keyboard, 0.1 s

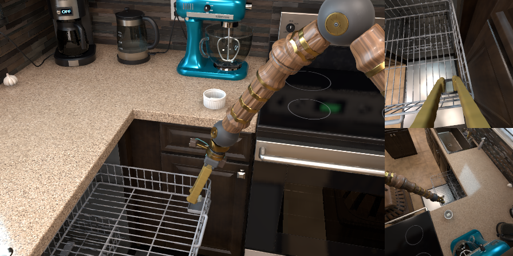R 7 1030 1137, -33 94 8, 22 0 97, 24. Camera 1667, 0 54 84, 100 0 0

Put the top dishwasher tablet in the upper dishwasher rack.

> a1 f8 x3
